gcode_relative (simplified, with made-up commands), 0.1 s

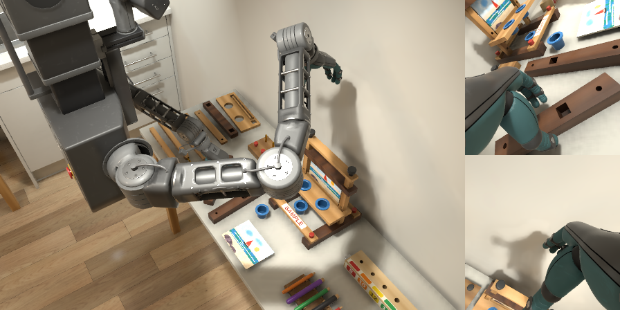R 619 -181 538, 0 0 -100, 100 0 0, 96, tips 15 -12 123, 21 106 124, 4 106 125, -13 107 122. L 399 55 45, 0 0 -100, -63 77 0, 54, tips 15 -12 124, 24 -81 125, 6 -81 125, -10 -40 66. Base. Camera -115 -946 1366, 34 59 -73, 85 -53 -3

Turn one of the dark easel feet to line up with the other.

T2 G91 G1 X0.0 Y0.0 Z-2.9
